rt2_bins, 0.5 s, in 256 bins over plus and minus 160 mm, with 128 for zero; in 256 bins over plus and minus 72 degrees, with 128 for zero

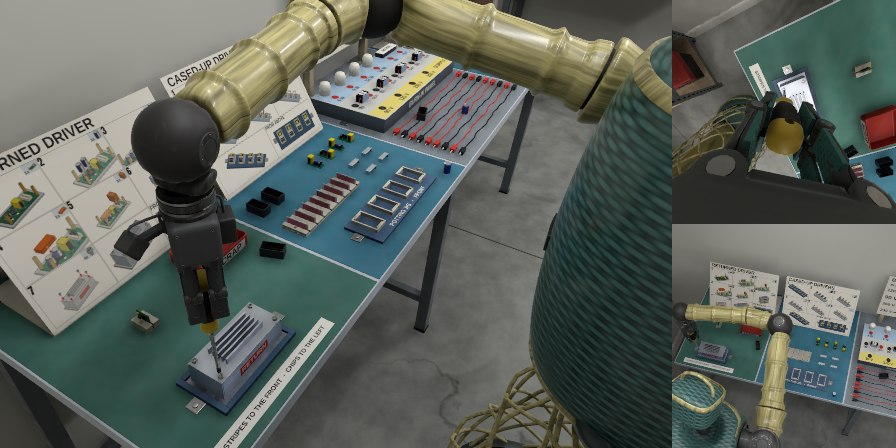R 565 313 222, 0 1 -100, 76 -65 -1, 31. Base. Camera 197 647 726, 37 -69 -62, -87 -49 3

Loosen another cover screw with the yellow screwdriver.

0 129 129 129 127 129 32 197 128 128 128
